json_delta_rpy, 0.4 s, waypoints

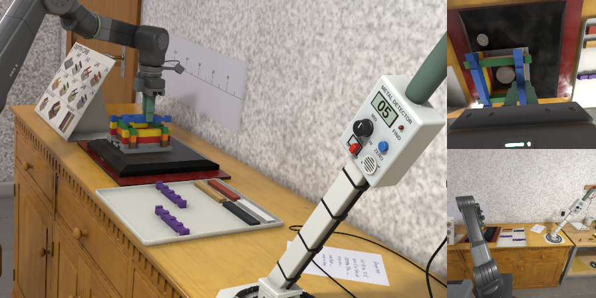R 642 270 144, 0 0 -100, 2 -100 0, 15. Base. Camera -39 -1327 559, 49 83 -27, 87 -48 10

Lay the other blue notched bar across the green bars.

{"arm": {"position": {"x": -1.0, "y": -1.7, "z": 0.0}, "rotation": {"roll": 0.0, "pitch": 0.1, "yaw": 0.2}, "grip": 0.08}, "base": {"forward": 0.1, "left": 0.1, "turn_left": 0.0}}
